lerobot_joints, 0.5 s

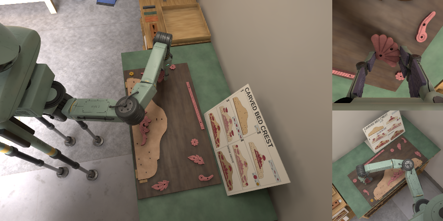R joints 17 107 -85 91 -73 95 -138, 684 275 77, 0 0 -100, -56 83 0, 52. Torso joints 577. Base. Camera 692 -415 1004, 2 45 -90, 100 2 3
{"j1.pos": 16.6, "j2.pos": 107.0, "j3.pos": -84.9, "j4.pos": 91.2, "j5.pos": -72.9, "j6.pos": 94.6, "j7.pos": -137.8, "grip.pos": 43, "t1.pos": 577.2, "forward.pos": 0.0, "left.pos": 0.0, "turn_left.pos": 0.0}

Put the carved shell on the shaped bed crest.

{"j1.pos": 30.2, "j2.pos": 110.1, "j3.pos": -82.6, "j4.pos": 99.1, "j5.pos": -68.5, "j6.pos": 93.7, "j7.pos": -95.2, "grip.pos": 35, "t1.pos": 578.1, "forward.pos": 0.0, "left.pos": -0.1, "turn_left.pos": 0.0}
